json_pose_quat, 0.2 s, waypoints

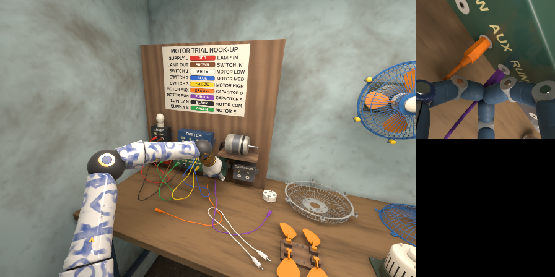R 699 -57 80, 63 -5 -77, 34 -88 33, 1, tips 0 -9 133, 5 3 131, -9 6 133. Base. Camera -66 -306 547, 88 35 -33, 37 -93 2
{"arm": {"position": [0.699, -0.057, 0.080], "rotation": [0.105, 0.915, 0.220, 0.321], "gripper": 0.001, "thumb": [0.000, -0.009, 0.133], "index": [0.005, 0.003, 0.131], "middle": [-0.009, 0.006, 0.133]}, "base": [0.000, 0.000, 0.000]}

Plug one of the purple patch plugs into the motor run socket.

{"arm": {"position": [0.701, -0.057, 0.080], "rotation": [0.107, 0.910, 0.218, 0.335], "gripper": 0.000, "thumb": [0.000, 0.001, 0.126], "index": [-0.003, -0.002, 0.124], "middle": [0.003, -0.002, 0.123]}}
